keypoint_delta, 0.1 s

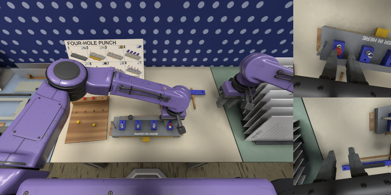R 323 500 290, 0 100 0, -100 0 0, 29. L 107 608 256, -1 100 1, -100 -1 0, 23. Base. Head 0 57. Camera 717, 0 84 54, 100 0 0

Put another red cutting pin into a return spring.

R499500500504499500495500500 L446496522500501499500501499 B500500500
